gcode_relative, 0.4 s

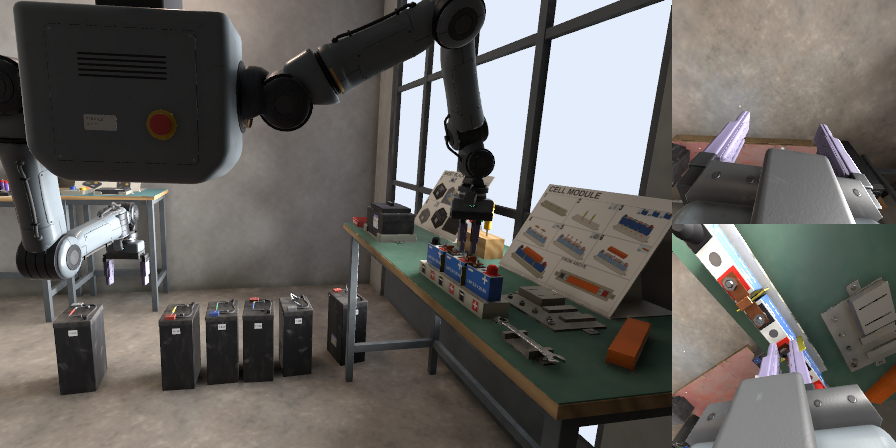R 178 -689 943, 0 0 -100, -27 -96 0, 16. L 455 259 751, 0 0 -100, 0 -100 0, 94. Base. Camera -770 -295 1175, 98 -7 -19, -6 -100 3

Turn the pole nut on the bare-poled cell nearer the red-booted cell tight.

T1 G91 G1 X-1.4 Y6.5 Z0.2 A0.1 B0.0 C51.4 S15.5
